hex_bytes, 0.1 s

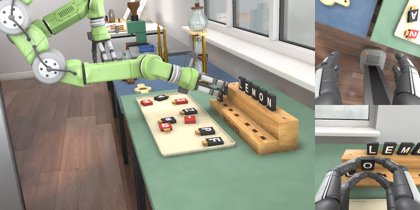R 182 361 1270, 91 38 15, 18 -4 -98, 30, tips 19 -22 147, 18 24 146, -18 7 141, -18 -7 141. L -241 313 1597, 7 100 -2, 45 -5 -89, 126, tips 18 74 147, 18 -74 147, -18 -74 147, -18 74 147. Base. Camera 460, -2 31 95, 100 8 0

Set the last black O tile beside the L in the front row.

800800800800800800E09800800800800800800800800800800800800800800800800800800000800800800800800800800800800800800800800800800
